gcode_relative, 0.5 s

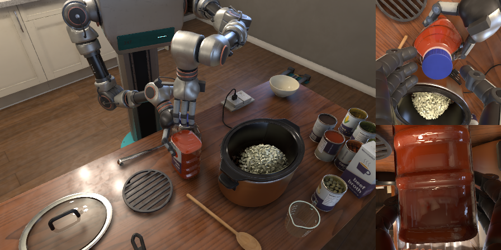R 625 -27 119, 85 14 -51, -17 99 0, 82, tips 0 -52 145, 23 47 147, 0 48 146, -23 48 147. L 633 -26 276, 0 0 -100, -84 54 0, 59, tips 0 40 145, 23 -37 147, 0 -37 147, -23 -37 147. Base. Camera 1215 -285 825, -67 30 -68, 40 92 1

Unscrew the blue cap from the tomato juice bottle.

T1 G91 G1 X0.0 Y0.0 Z0.0 A0.0 B0.0 C0.0 S67.4
T2 G91 G1 X0.0 Y-0.1 Z-9.3 A0.0 B0.0 C-0.3 S31.5
T2 M100 (thumb) 0.0 -6.7 0.0
T2 M100 (index) 0.0 7.0 0.1
T2 M100 (middle) 0.0 7.0 0.1
T2 M100 (ring) 0.0 7.0 0.1
